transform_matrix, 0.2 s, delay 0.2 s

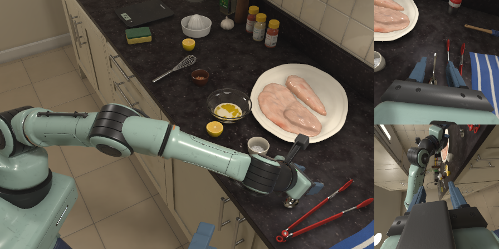R 497 -2 1078, 10 99 -9, 13 -10 -99, 60. L 688 268 988, 52 57 -63, 73 -68 0, 50. Camera 551 -339 1722, -19 68 -70, 96 26 0
right matrix: 0.986 0.134 0.096 0.497 -0.082 -0.103 0.991 -0.002 0.143 -0.986 -0.090 1.078; gripper: 0.060
left matrix: 0.430 0.734 0.525 0.688 0.466 -0.679 0.568 0.268 0.773 0.000 -0.634 0.988; gripper: 0.050

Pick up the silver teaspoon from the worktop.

left matrix: 0.431 0.743 0.513 0.687 0.479 -0.670 0.567 0.265 0.764 0.001 -0.645 0.984
